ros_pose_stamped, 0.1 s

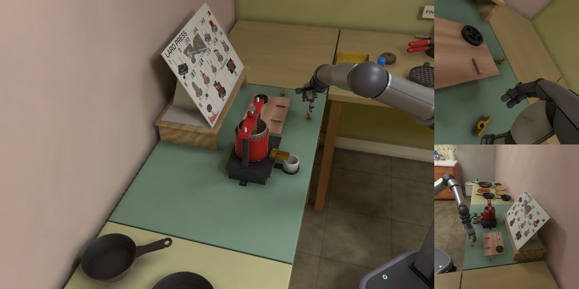R 188 -584 73, 0 0 -100, -38 -92 0, 52, tips 12 7 104, 20 72 105, 5 72 105, -8 34 55. Base. Camera 1021 376 943, -33 -69 -65, -88 46 -5
pose: {position: {x: 0.1878, y: -0.5840, z: 0.0731}, orientation: {x: -0.981, y: 0.194, z: 0.001, w: 0.001}}
gripper: {position: 0.0522}
thumb: {thumb_x: 0.0125, thumb_y: 0.0070, thumb_z: 0.1043}
index: {index_x: 0.0196, index_y: 0.0717, index_z: 0.1055}
middle: {middle_x: 0.0052, middle_y: 0.0718, middle_z: 0.1050}
ring: {ring_x: -0.0083, ring_y: 0.0339, ring_z: 0.0554}
base: {forward: 0.0000, left: 0.0000, turn_left: 0.000}

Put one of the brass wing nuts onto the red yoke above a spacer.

pose: {position: {x: 0.1790, y: -0.5825, z: 0.0574}, orientation: {x: -0.977, y: 0.213, z: 0.001, w: 0.002}}
gripper: {position: 0.0523}
thumb: {thumb_x: 0.0125, thumb_y: 0.0066, thumb_z: 0.1043}
index: {index_x: 0.0196, index_y: 0.0719, index_z: 0.1055}
middle: {middle_x: 0.0052, middle_y: 0.0720, middle_z: 0.1050}
ring: {ring_x: -0.0082, ring_y: 0.0339, ring_z: 0.0549}
base: {forward: 0.0002, left: 0.0001, turn_left: 0.000}
